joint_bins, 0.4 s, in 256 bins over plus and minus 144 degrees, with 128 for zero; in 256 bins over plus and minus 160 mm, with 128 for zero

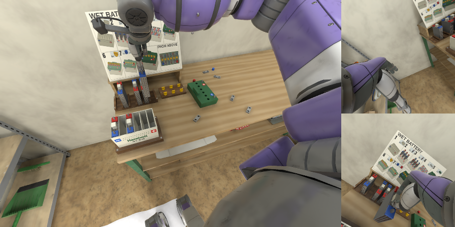R joints 124 40 -99 109 65 -81 81, 532 -121 1128, 0 0 -100, 98 -17 0, 6, tips 16 31 124, 16 60 125, 6 45 63, -10 42 56. L joints 2 54 49 134 69 -98 15, 331 398 1096, 0 0 -100, -100 0 0, 96, tips 15 12 123, 21 -106 124, 4 -106 125, -13 -107 122. Torso joints 489. Base. Head -27 53. Camera 121 -34 1372, 53 -28 -80, -46 -89 0

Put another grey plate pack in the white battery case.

128 126 129 141 128 121 142 0 128 128 128 128 128 128 128 128 128 128 128 128 128 128 128 128 128 128 128 255 128 128 128 128 128 128 128 128 128 128 128 128 129 128 128 128 128 128
